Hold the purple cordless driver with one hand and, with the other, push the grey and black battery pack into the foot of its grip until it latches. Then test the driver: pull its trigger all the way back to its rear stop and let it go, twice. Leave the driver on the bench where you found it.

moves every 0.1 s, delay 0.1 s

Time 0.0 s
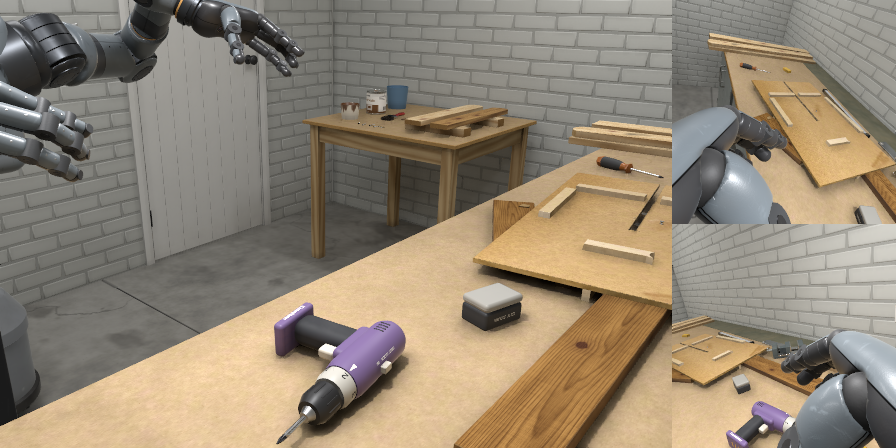C518 R424526395532565568595478476096t517487622i529606624m506607625r482607621e308550365 L468515509555563446432496427096t517513622i529394624m506393625r482393621e386521588

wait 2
Lr501511502
Lr504542495
Lr505564468
Lr504554450
Lr501527455
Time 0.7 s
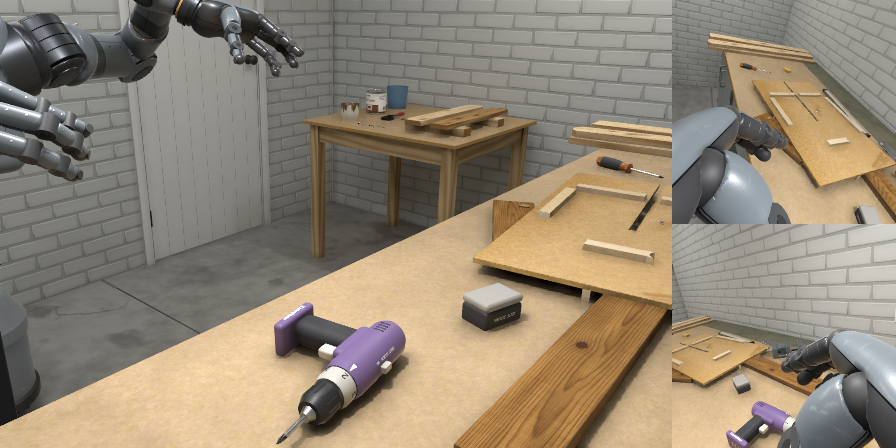C518 R424526395532565568595478476096t517487622i529606624m506607625r482607621e308550365 L468515509555563446432496427096t517513622i529394624m506393625r487447606e386521588

hold
Lr500501492
Lr500500495
R505503503499499499500t500506502i499494501m500494500r501494500 L506504498r500499496e507504498
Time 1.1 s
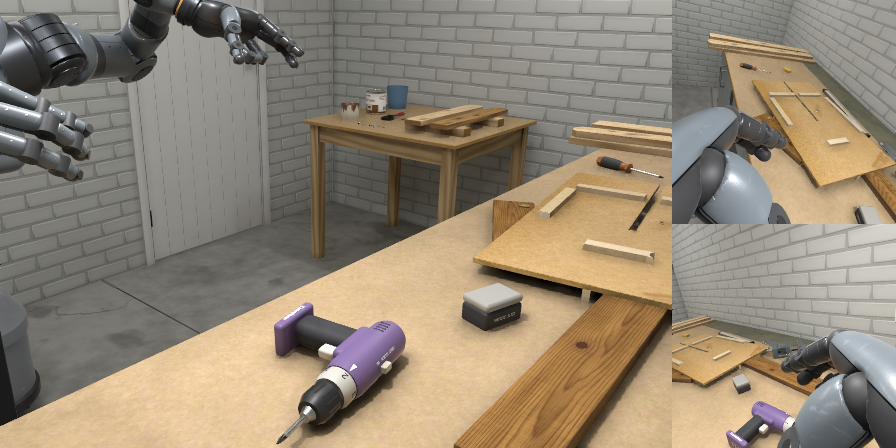C518 R424526395532565568595478476096t517487622i529606624m506607625r482607621e308550365 L468515509555563446432496427096t517513622i529394624m506393625r487461570e386521588

R513507509498499498500t500511502i499489501m500488500r501488500 L517511494e517509496
R524513515496498497500t500511501i499489501m500488500r501488500 L531521489500501500500e525511493
R534518520493496495500t500512500i499489500m500488500r501489500 L543530486500502500500e525503494
R538521524491494493500t500503500i500498500m500499500r500495500 L549535484500503499500
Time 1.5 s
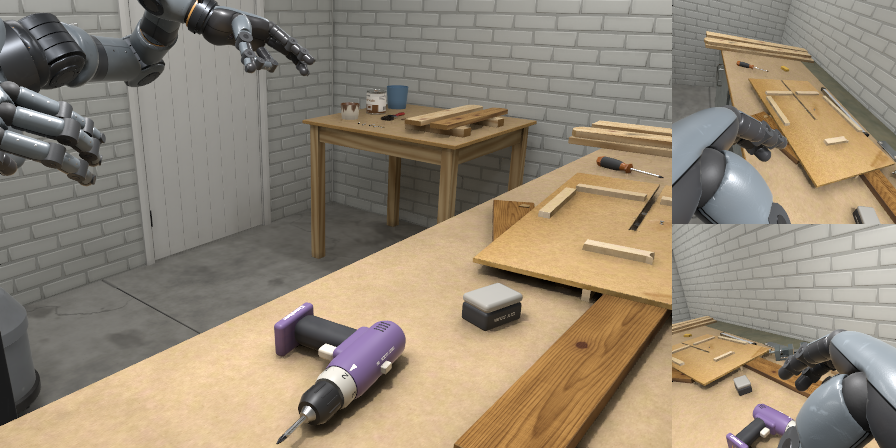C518 R431530400533567566594474480080t517498624i528595625m506596625r483595621e316552366 L477522506554563445431496427096t517513622i529394623m506393625r487460567e396524586

R538523525489493491500t500514501i499492501m500496500r500495500 L549537484500503499500
R536523525488492491500t500503500i500498500m500497500 L547538485500503499500
R536523524487490491500t500511500i500494500 L546538486500503498500
R536524524485489490500t500497499i500501499m500498500 L546540487500504498500
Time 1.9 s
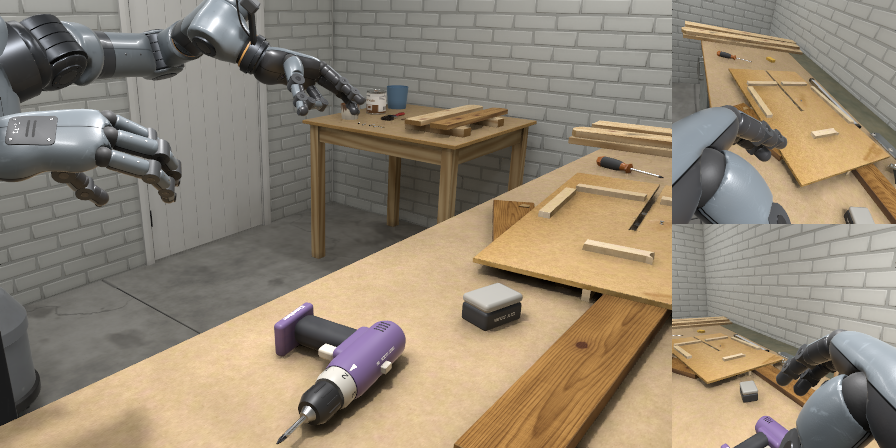C518 R447540410534573559592460497065t517508624i527588625m506591625r484589621e329554370 L498538499552563443428497431096t517513622i529394623m506393625r487460567e408518582

R537526524484488490500t500505500i500498500m500497500 L546541487499504499500
R534525522485488491500t500495500i500502500m500499500 L542539488499504499500
R530523520486488492500t500496500 L537536489500504498500
R526521517487489494500m500501500 L532533489500504498500
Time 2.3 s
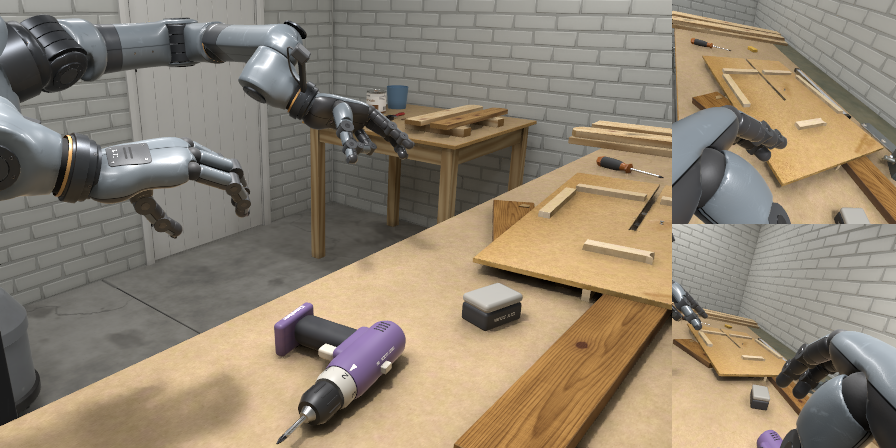C518 R462551420535580548584450523063t517508624i527588625m506588625r484589621e343552375 L517555494549562439424498435096t517513622i529394623m506393625r487460567e421510574

R522519515488489495500 L528527492e526485476
R518517513490490496500 L525522495499502499500e517514487
R516516512491491497500 L523522495499502499500e511540495
R518518514490490497500 L523527493500503500500
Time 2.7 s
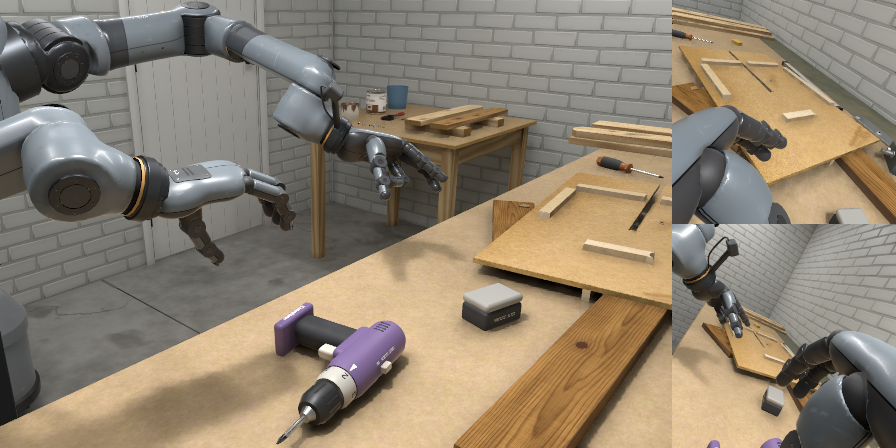C518 R471560426534585540575450544068t517505624i527589625m506589625r484589621e353548380 L528567490548561437421499439096t517513622i529394623m506393625r487460567e429514567

R523525517488487497500 L530535488500504499500
R525531517487486497500 L534540482499504499500
R520529513490490498500 L527536480499503500500
R511521509495495499500 L517524483
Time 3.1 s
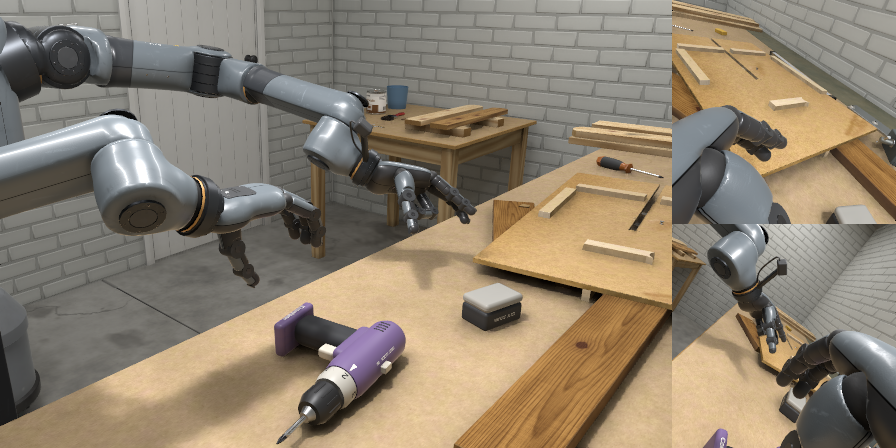C518 R481573433530590530562457566068t517505624i527589625m506589625r484589621e365544391 L542583484544561434417499444096t517513622i529394623m506393625r487460567e435532558

R503509504498498499500 L506509491500501499500
R498501501
L498498500
hold
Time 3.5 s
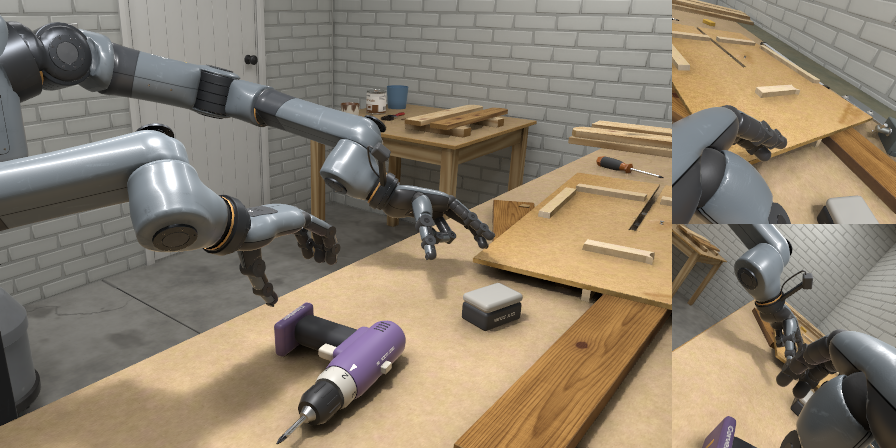C518 R482575434531591529560458568068t517505624i527589625m506589625r484589621e367544393 L544585481544560434417500445096t517513622i529394623m506393625r487460567e437535555

R502503499t500503500i500497500m500497500r500497500 L501502496t500499500m500501500
R503510497500501499500t500504500i500498500m500499500 L501505485501501501500i500501500
R503516496501503497500t500499500i500501500r500499500 L502507475502501501500
R504522497501504496500t500501500i500499500m500499500r500499500 L504510471502501501500
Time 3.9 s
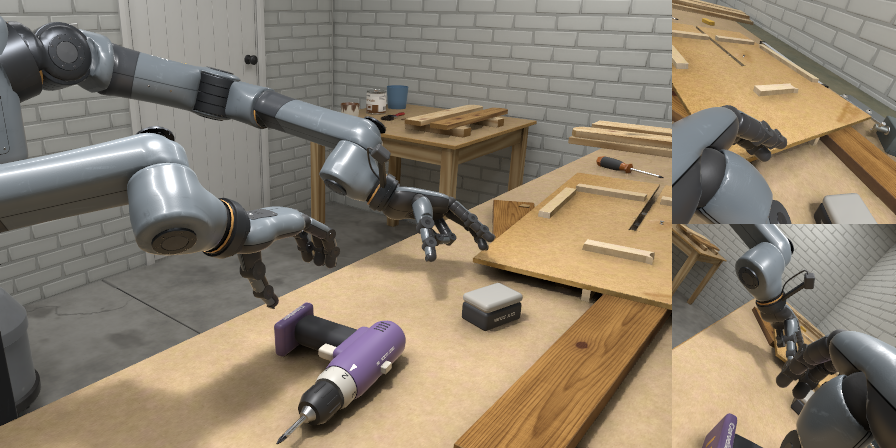C518 R483579433533590529560456567064t517507624i527587625m506588625r484587621e366545394 L545587476543562434416500445096t517512622i529395624m506394625r487460567e438538551

R506524499501504497500t500510500i500494500m500496500 L506513472503501502500
R507523502501503498500t500502500i500498500m500499500 L507513477
R508522504t500505500i500497500m500498500 L507513481
R508519506t500496500i500502500m500501500 L507514484
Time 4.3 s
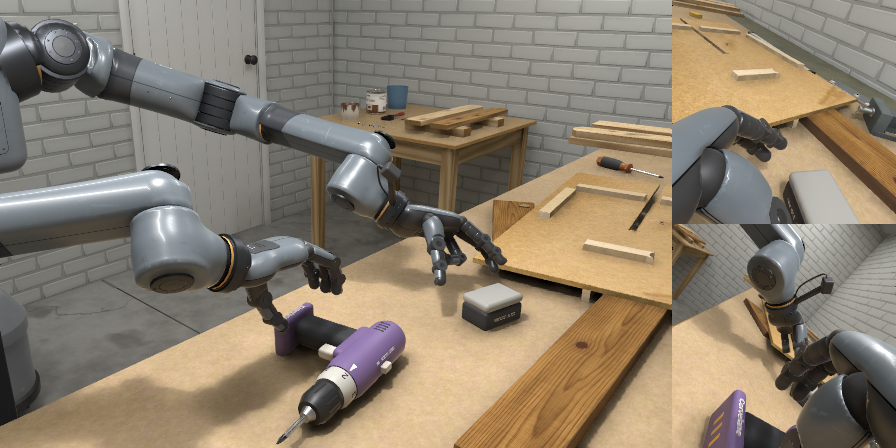C518 R486588433537588529562453563057t517511624i527584625m506585625r484586621e367548399 L547592466541564435416500446096t517512622i529395624m506394625r487460567e442543541

R507516506e511492512 L507512486500500500500
R506515504e510489510 L506511489
R505513503e510489511 L505509490
R504510503e510490513 L504507492500500500500
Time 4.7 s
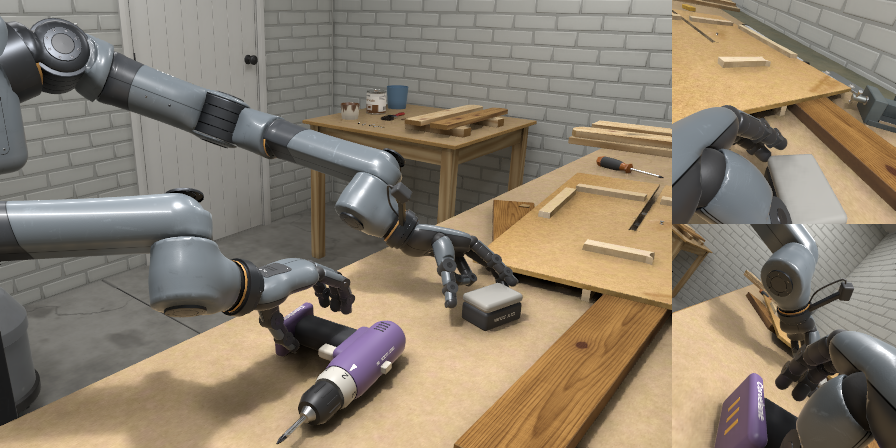C518 R489596436537588529562453563061t517508624i527585625m506586625r484586621e372545405 L551597460541564435415500447096t517512622i529395624m506394625r487460567e444546534

R503508503e508492512 L503506494
Re504496507
Rt500499500
Li500501501
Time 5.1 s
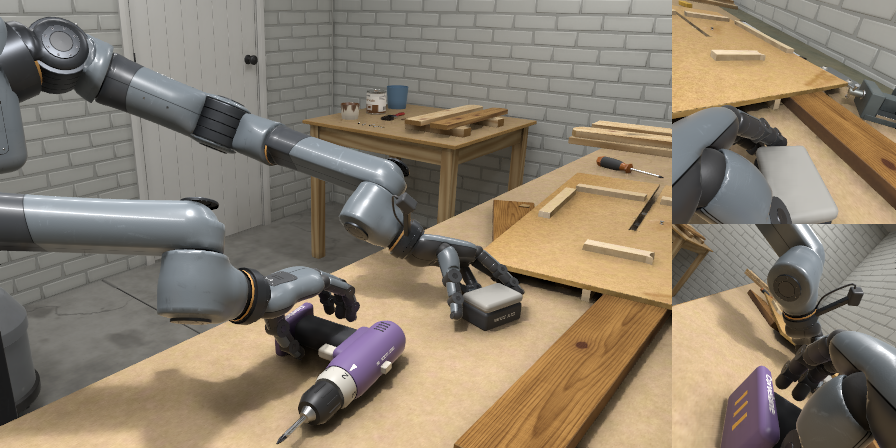C518 R490597436537588529562453564060t516509624i527585625m506586625r484586621e374542408 L551599458541564435415500447096t517512622i529395623m506394625r487460567e444547531

Rt501498500
Rt501498499
hold
Rt501497500 L501501500
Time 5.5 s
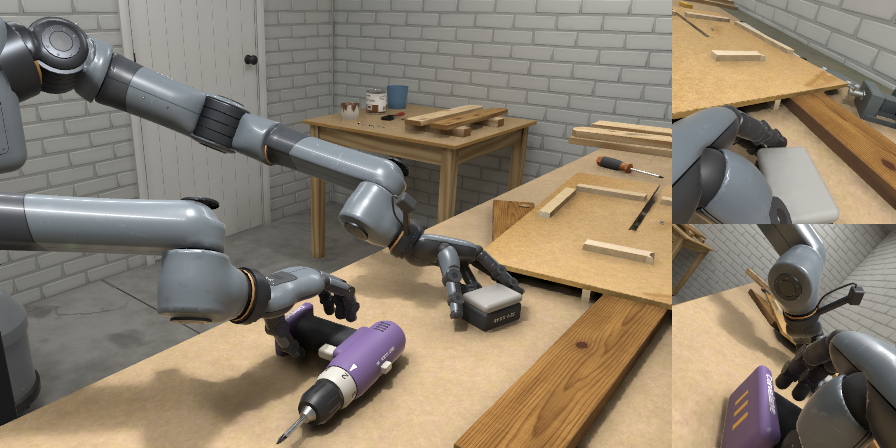C518 R490597436537588528562454564061t516508623i527585625m506586625r484586621e374542408 L551599458541564435416500446096t517512622i529394624m506394625r487460567e444547531

Rt501497500
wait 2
Rt501504500i500497500m500496500r500496500 Lt500494502i500503501m500504500
Rt500505501i500496500m500495500r500495500 Lt500493502m500505500
Rt500506501m500495500 Lm500505500
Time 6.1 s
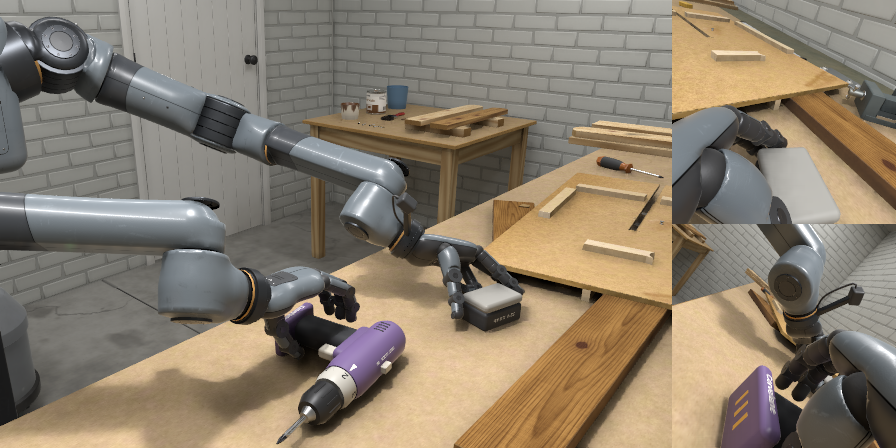C518 R490597436537588528562454564056t517510623i527583625m506583625r484585621e374542408 L552599458541564435416500446095t517508623i529396624m506397625r487460567e444547531

Rt500505500i500496500m500495500r500501500 Lm500505500
Ri500495500m500495500r500501500 Lt500503499m500505500
Rt500498500m500495500 L501501500m500505500
R500501500i500495500m500500499 Lm500505500
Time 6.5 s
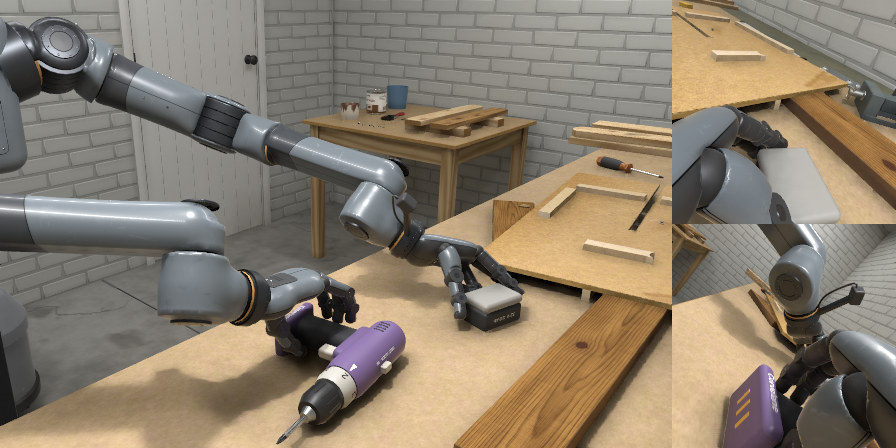C518 R490597437537588529561453564049t516513624i526578625m506579625r484586621e374542408 L552599459541564435416500446092t517508623i529396624m506403624r487460567e444547531

Ri499495500 Lt500501500m500505500
Ri499494500m500501500 Lt500499501i500502501m500501500
Ri499494500 Lt500487503i499507502m500506500r500500498
Rt501501500i500498500 Lt500475504i499513503m500511500r500500497
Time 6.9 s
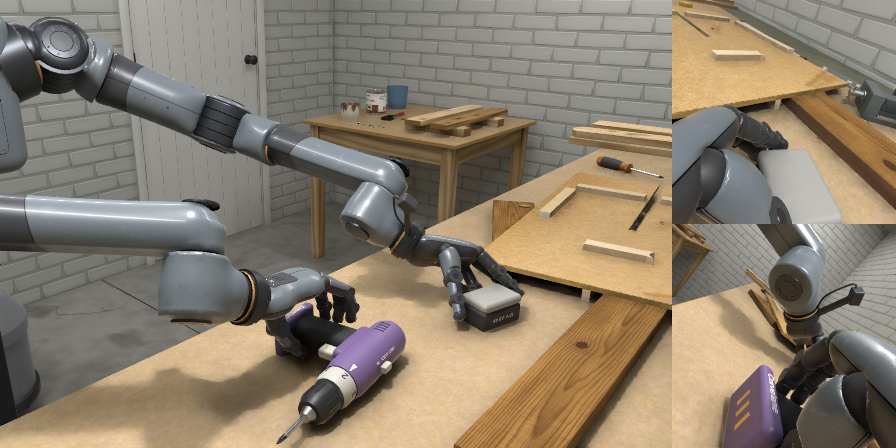C518 R490597437537588529562453564047t516513624i526573625m506580625r484586621e374542408 L552599459541564435416500447088t517507624i529399625m506406624r487460567e444546531

Rt501513498i499493498m500497499r500498500 Lt500468503i499516503m500514499
Rt502525495i499487496m500493498r500497500 Lt501473502m500513499r500500497
Rt503531493i499483495m500491498r500496500 Lt502472501i499517501m500515498r500500497
Rt503528494i499483496r500495500
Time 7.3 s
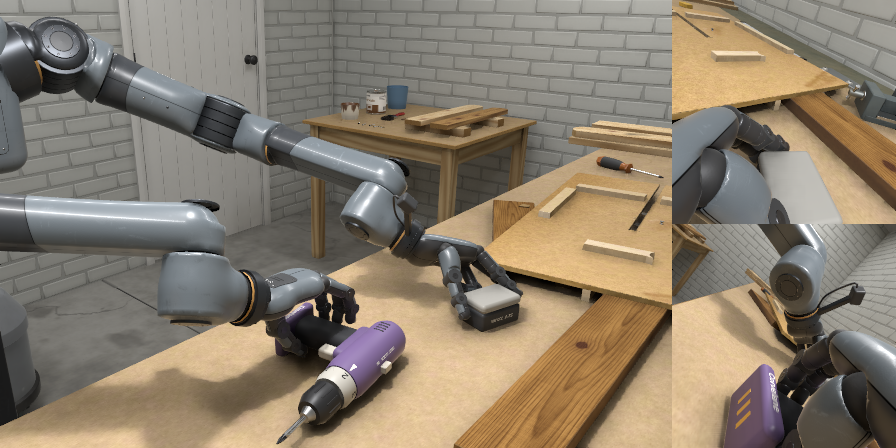C518 R490598437537588529562453564043t516516623i526573625m506579624r484586621e374542408 L552599459541564435416500446078t516499625i528402626m506408625r487460563e444547531

Rt503529493i498481495m500490498 Li499516501r500500497
Lt501477501i499511501m500517498r500500497
Rt504529493 L500500500
Lm500518498r500499497
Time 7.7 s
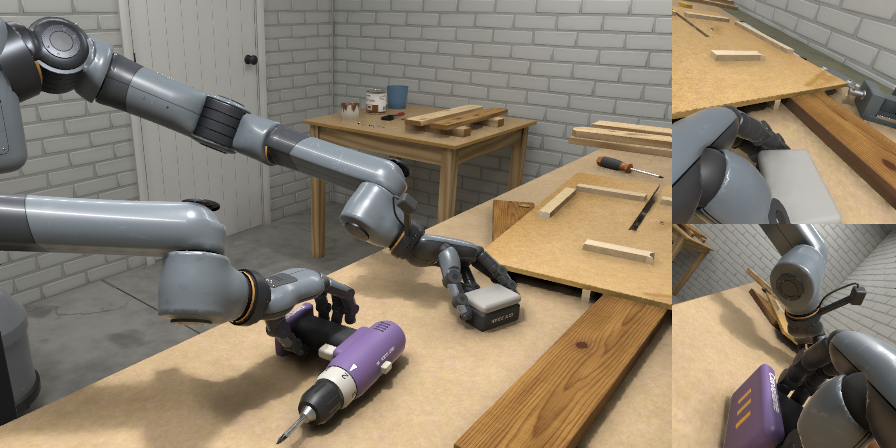C518 R490598437537589528562454564042t516516623i526572625m506578624r484585621e374542408 L552599458541564435416500446074t517496626i528406626m506407625r487460559e444547531

L500497500
L498485500
R500500499 L494471499498497502500
L485459498495489509500r500499499
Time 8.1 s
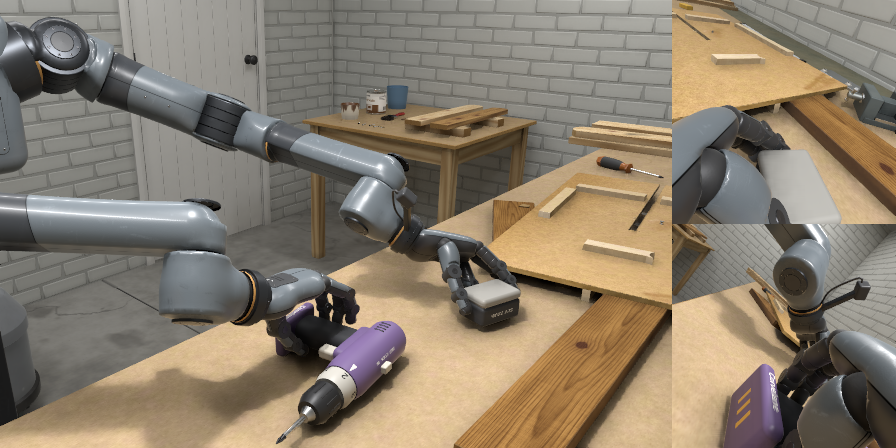C518 R490598437537589528562454564042t516516623i526572625m506578624r484585621e374542408 L551593459542564436417499445074t517496626i528405626m506407625r487459557e444544534

L476457497491482516500
L470463496489477520500e502494502
R499500500501500499500 L468473496488475522500
R500500500 L468479495487474522500
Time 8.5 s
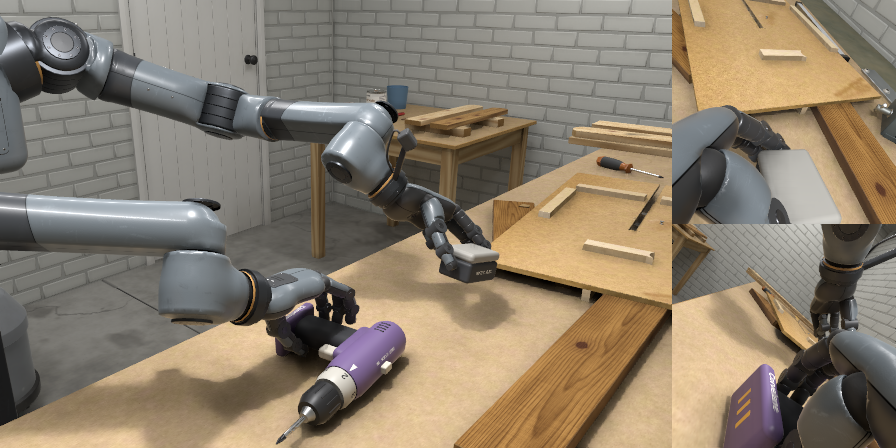C518 R490598436537588528561454564042t516516623i526572625m506578624r484585621e374542408 L539578458544566439442469424074t516496626i528405626m506407625r486458557e445541536

L468482495486473522500
L467486496486473522500
L467489496486473521500
L467491495486473521500
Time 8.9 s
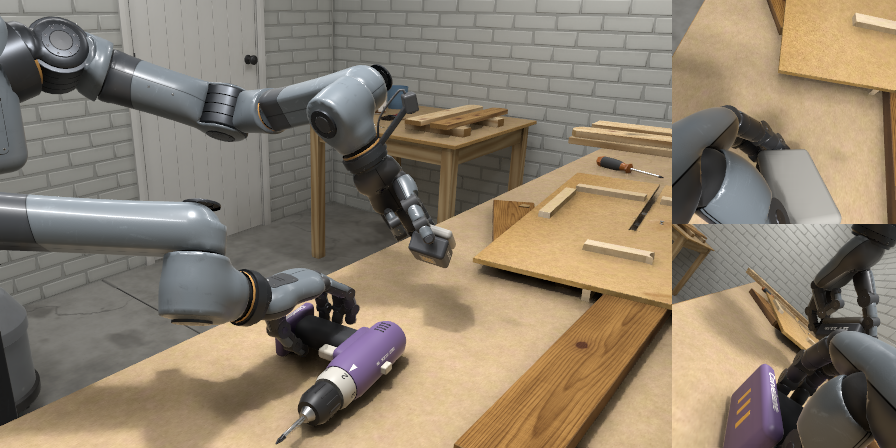C518 R490598436537588528561454564042t516516623i526572625m506578624r484585621e374542408 L524572457547568444494439421074t517496626i528405626m506407625r486458557e446542531

L467493495486473520500
L467494496486473520500e500504494
L467496496486472520500e499503498
L468497496485472519500e498502503
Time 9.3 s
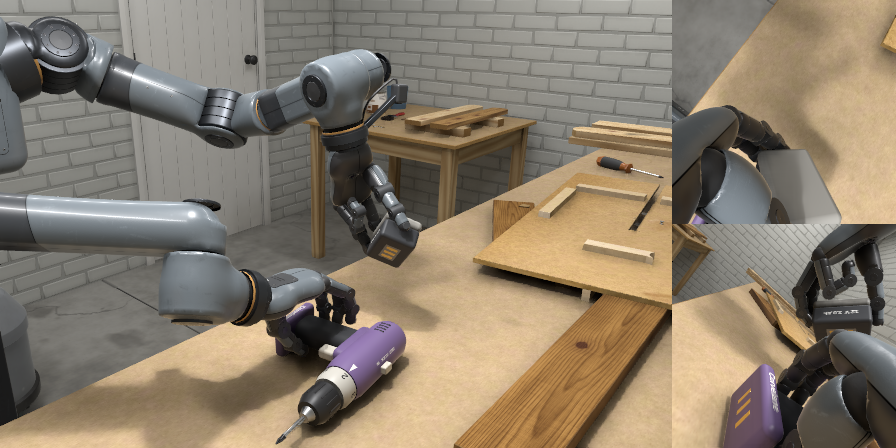C518 R490598436537588528561454564042t516516623i526572625m506578624r484585621e374542408 L510570455550570449542429443074t517496626i528405626m506407625r486458557e446544529

L468500496485472519500e497501509
L468501496485472518500t502479500i500512501r500499500
L468502496484472518500e491512512
L469503496484472518500e487515514
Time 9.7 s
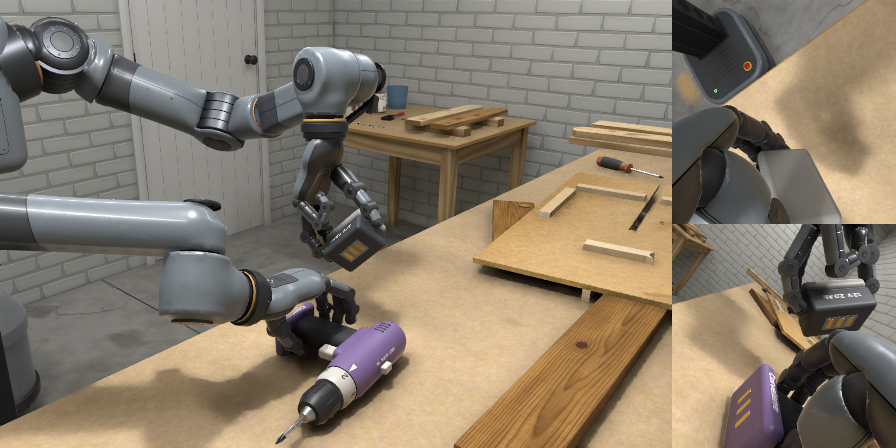C518 R490598436537588528561454564042t516516623i526572625m506578624r484585621e374542408 L498571454552572454572434478072t517495625i528406626m506407625r486457556e443547533

L470505496484471517500
R499500500 L470507495484471517500
L470509495484471517500
L472511496484472516500
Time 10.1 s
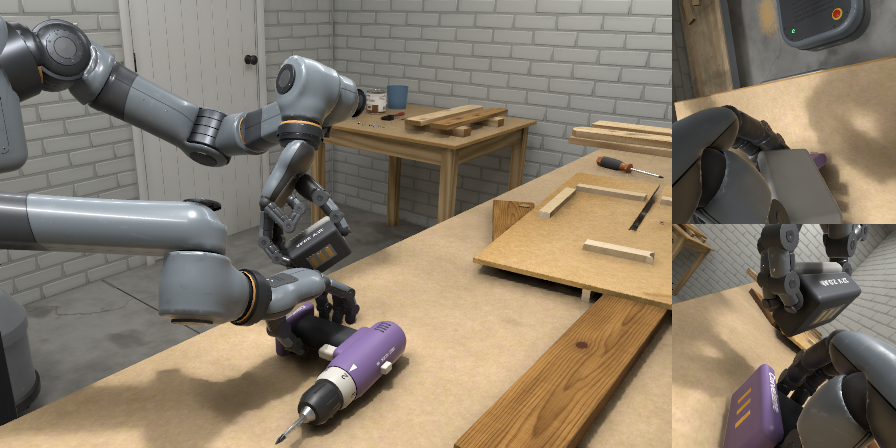C518 R490598436537588528561454564042t516516623i526572625m506578624r484585621e374542408 L485574452553574459585455527072t518495625i528406626m506408625r486457557e435557539

L473514496484472515500
L474516495484471514500e459534511
L476520494484471513500t500480500i500511501
L479527493484471513500i500511501
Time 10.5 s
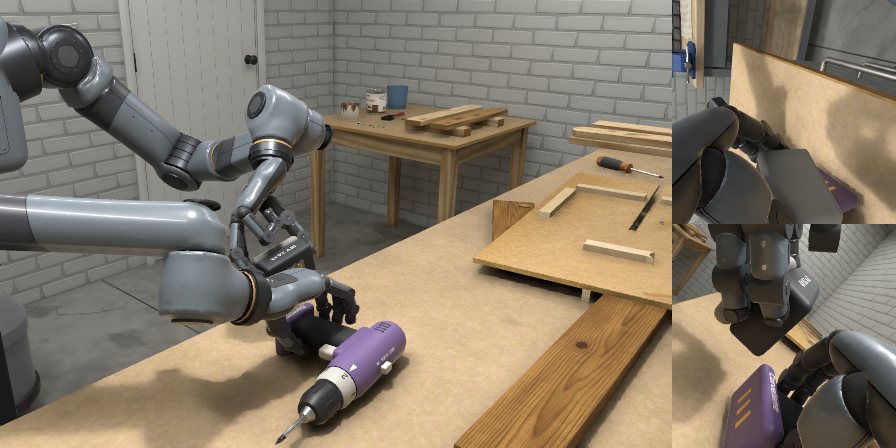C518 R490598437537588528561454564042t516516623i526572625m506578624r484585621e374542408 L474581450553576463571484569072t518495625i528406626m506408625r486457557e418571543

L484531494486474512500t499480501i500511502
L492532494491485507500i500510502
L498528494i500511502
L501516497i500511501
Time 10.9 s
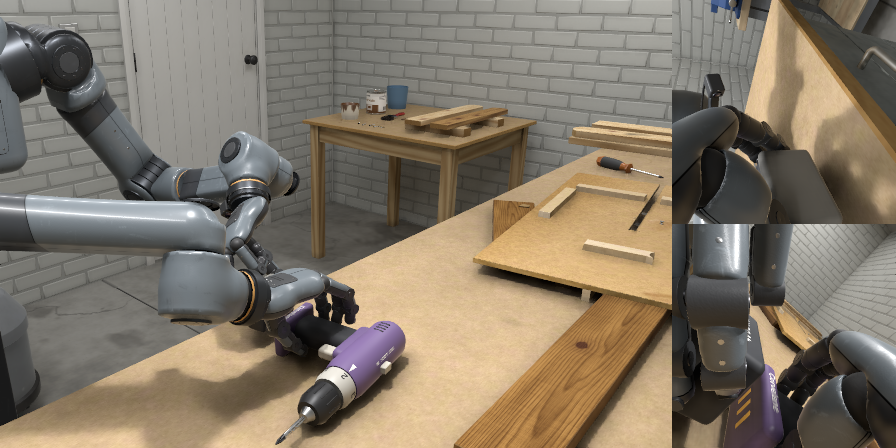C518 R490598437537588528561454564042t516516623i526572625m506578624r484585621e374542408 L471594447553577466552502585074t517497625i528405626m506408625r486457557e403578543

Li500512501m499517498
L499500500500500500500i500511501m499517498
Li501511501m499517498
Li501511501
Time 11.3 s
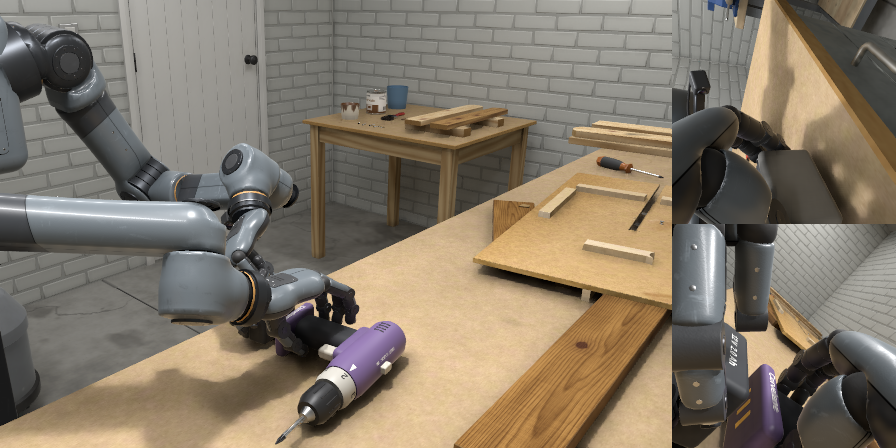C518 R490598436537588528561454564042t516516623i526572625m506578624r484585621e374542408 L471595447553577466552502585073t517497625i528406626m506408625r486457557e403579543

L501501500i501511501m499518498
L501504500i501510501m499518498
L501505500i501510501m499518498
L501504500i501511501m499518498
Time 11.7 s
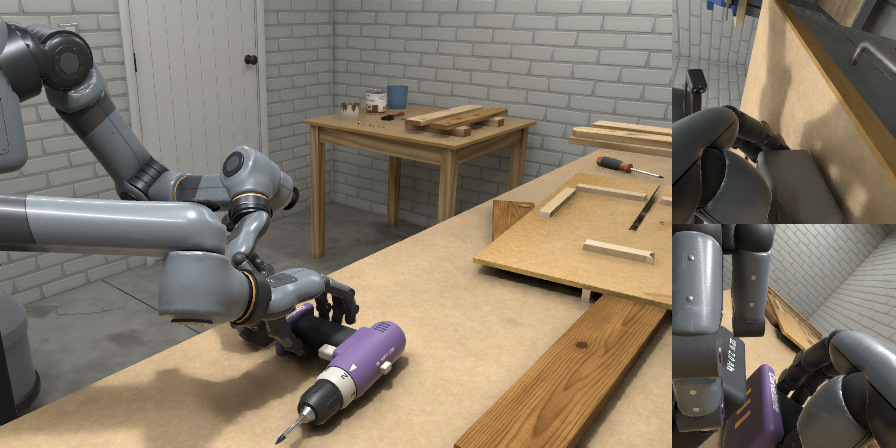C518 R490598436537588528561454564042t516516623i526572625m506578624r484585621e374542408 L471596447553577465552502585073t517497625i528406626m506407625r486457557e403579543

L501504500i501511501m499518498
R500500500500500500500 L500499500i501511501m499518498
Li501510502
Lt501479501i501510502
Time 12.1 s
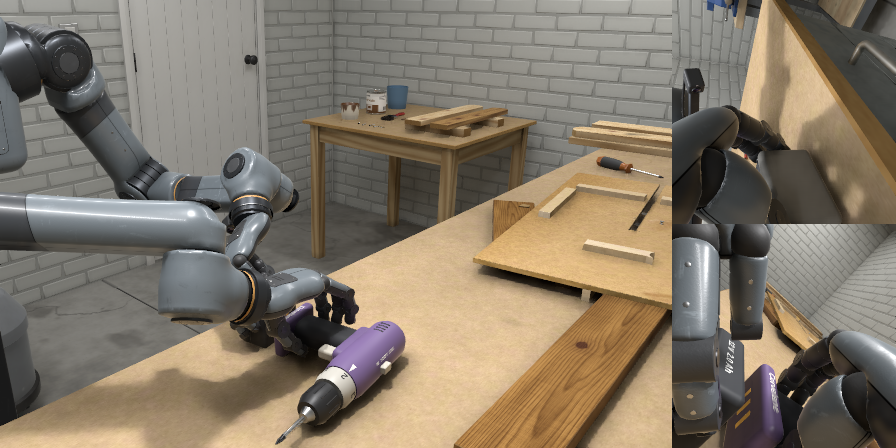C518 R490598436537589528562455564042t516516623i526572625m506578624r484584621e374542408 L471596447553577465552502585073t516496625i528406626m506407625r486457557e403579543

Li501511501m499518498
Li501512501m499518498
L500500500i501512501m499518498
Li501511501m499518498
L501500497500502500500i501511501m499518498
L503500494500503500500i501511501m499518498
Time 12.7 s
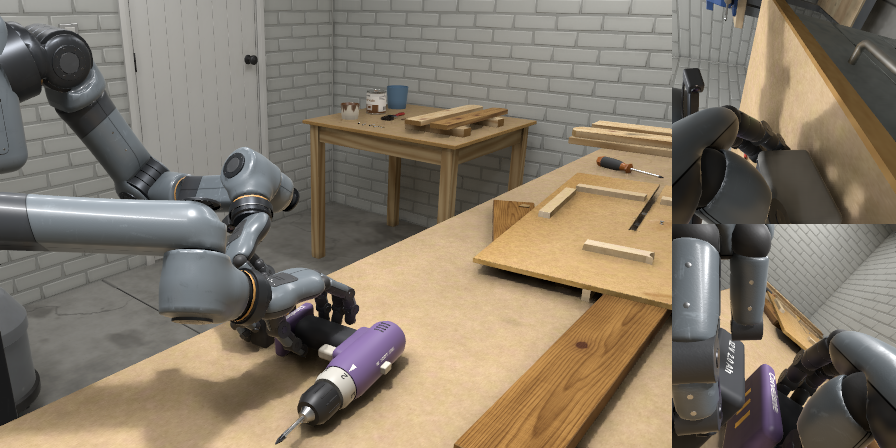C518 R490598436537589528562454564042t516516623i526572625m506578624r484584621e374542408 L471596446553577465553502585073t517497625i528406626m506407625r486457557e403579542

L504500492500503500500i501510502m499518499
L506500492i501510502m499518499
L506500494i501511501m499518498
Rt505530493m500492499r500495499 L505500496i501512501m499518498
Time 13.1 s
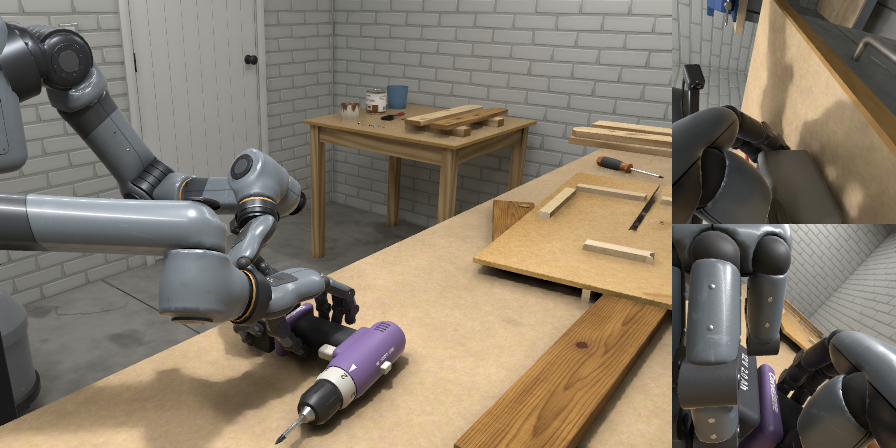C518 R490598436537589528562455564042t516516623i526572625m506578624r484584621e374542408 L474596443552577463556502583074t517497625i528405626m506408626r486457557e407578540

R499500500 L504500497i501512501m499518498
R498500501 L505500496i501511502m499518498
R497500502e496502492 L506500496i501511502m499518498
R496500503e496501490 L508500496i501511502m499518498
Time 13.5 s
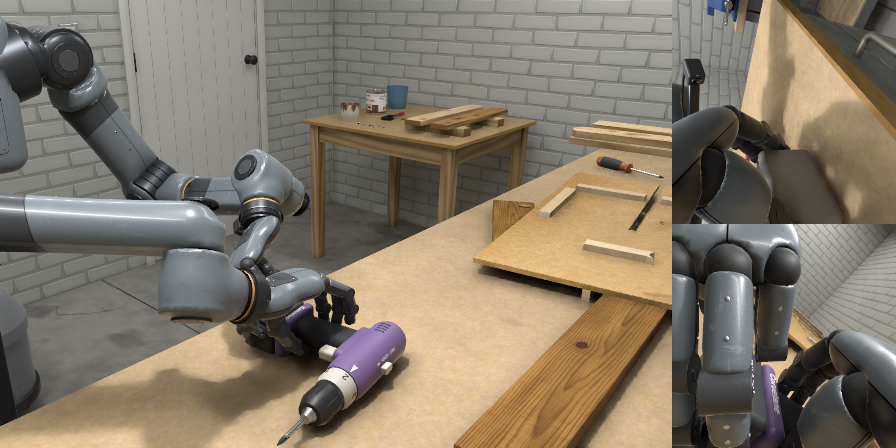C518 R490598436537589527562455564042t515516623i526572625m506578625r484585621e374542407 L474596443551577463556502583074t518497626i528405626m506408625r486457557e408578539

R496500505e495502490 L509500495i501513501m499518498
R495499506t505529493m500491498r500496500e495503490 L510500495t499476500i499513501m500515498
Re496502493
hold
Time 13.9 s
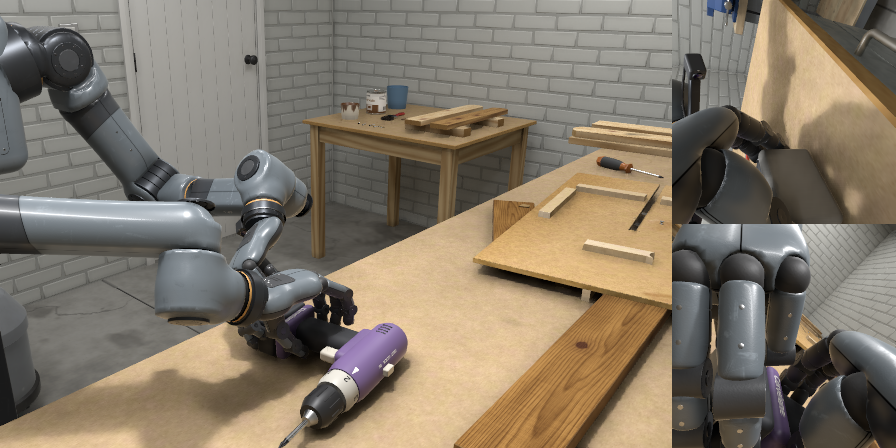C518 R489598436537589527562455564041t510518623i526572625m506578625r484585621e373542404 L475597442551577463557502582072t519494626i528405625m506407625r486457557e409578538

R498499506 L505500499
R500499505e502496501 L502500501
R502499504e504493504 L500499502
R503499503e505494506 L497499503
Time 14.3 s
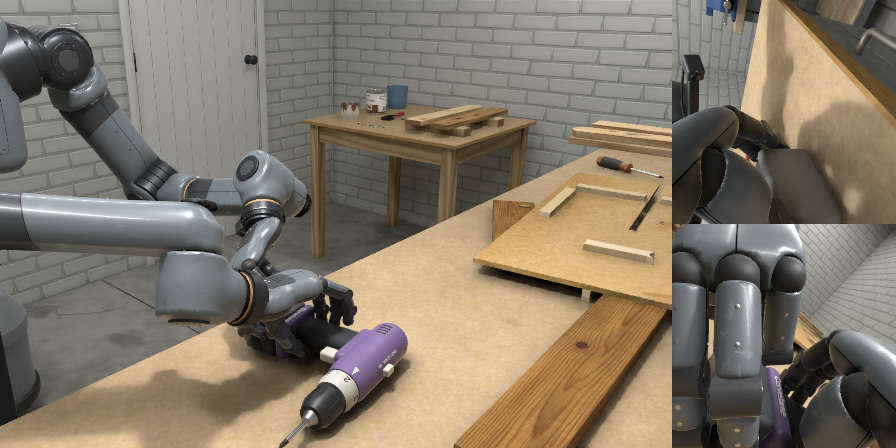C518 R489598436536589528561454564041t511517623i526572625m506577625r484584621e375540406 L475597442552577463556502583072t517494626i528405625m506406625r486457557e408578539

R502499502e503497505 L495499504
Rt506529493r500496500 L494499504t502478500
L494499503
Lt505477500i499511501
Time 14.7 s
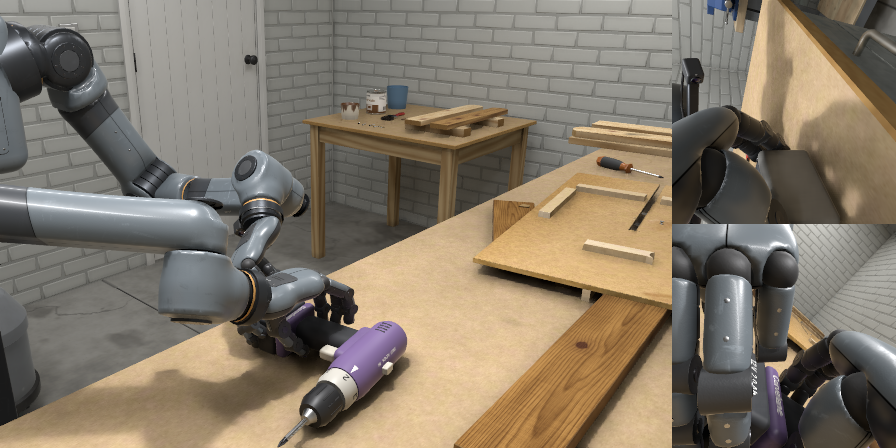C518 R489598437536589528561455565041t512517623i526571625m506577625r484584621e375539407 L474597443552577463556502583072t516495626i528405626m506406625r486457557e407578540

hold
L495499501
R500500500500500500500t504529493i499483496m500493498
hold
hold
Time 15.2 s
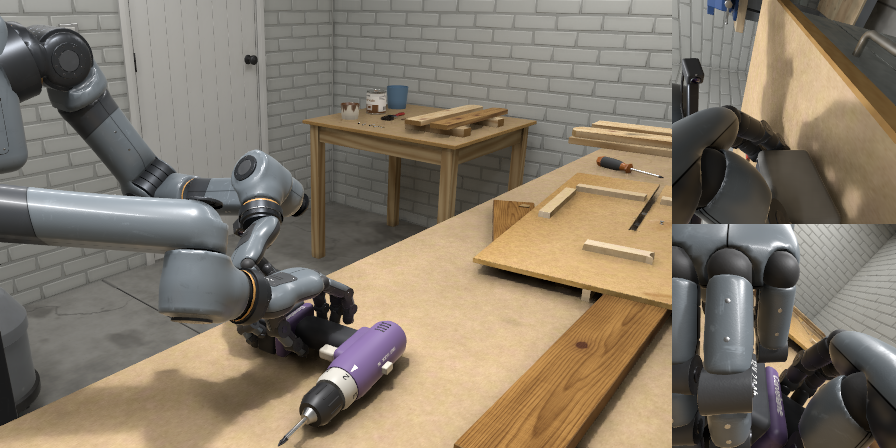C518 R489598437535589528560455566041t512517623i526571625m506577625r484584621e375539407 L474597443552577463556502583072t518495626i528405625m506407625r486457557e407578540

hold
Rt503528494i499484496 Lt504478500m500515498
R502499498501502499500t501514498i499492498m500497499r500498500 L497500501t502490501i499505501m500507500
R502500497t501500500i500501500m500501500r500501500 L498500500t499500500i500500501m500500501
R502500496501502498500t500499500 L498500500t500501500i500499500m500499500
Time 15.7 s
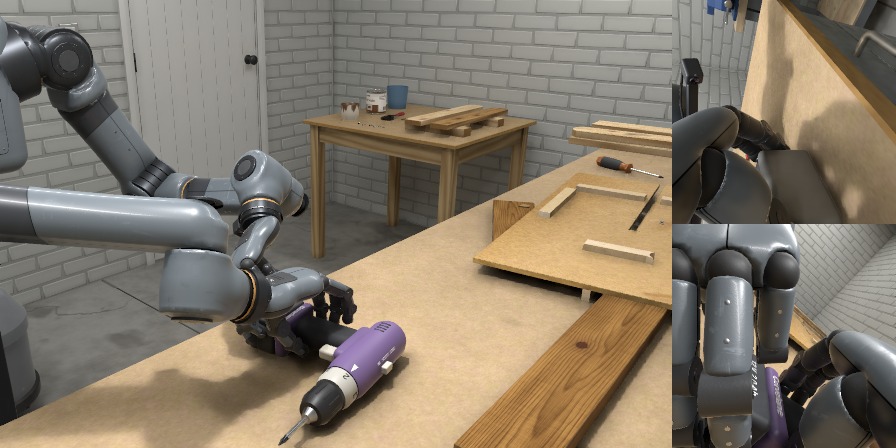C518 R489598437536589528561455565042t512516623i526572625m506577625r484584621e375539407 L474597443552577463556502583075t518496626i528404626m506406625r486457557e407578540

R501500496t500499500i500502500m500502500r500502500e499498496 L499500499t500501500i500499500m500498500
R500501496t499499500i500502500m500502500r500502500e499497495 Lt501501500i500499500
R499501496500501500500t500497500i500503500m500503500r500503500e499499496 L499498500t500502500m500497500
R498501496t502492500i501512500m500509500r499509500e500500496 L495493503t500510498i500496500m500489500r500502504
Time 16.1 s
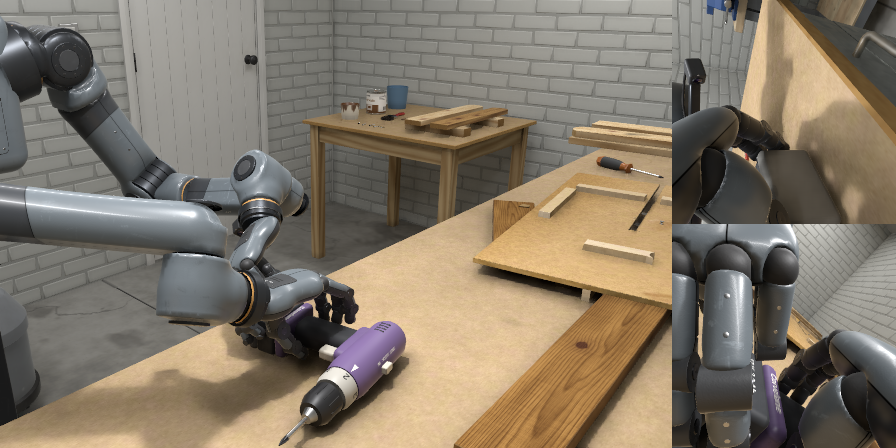C518 R489598436537588528561454564047t512514623i526575625m506581625r484587621e375538406 L474596443552577463556502583081t517499625i528401625m506404625r486457557e407578540

R498501496t504485500i502519499m500515499r499516500e500499497 L491486507t500514497i501494499r500501505
R500501497498499498500t506478499i502520499m500519499r498517499e502499501 L485478511t500513497i501493498r500501505
R502502498495497495500t506477499i501511500m500510500r499509500e504499505 L481472513t500507498r500501505
R503504497492495493500t504478498i500503500m500501500r500501500 L480469513i500498499r500501505
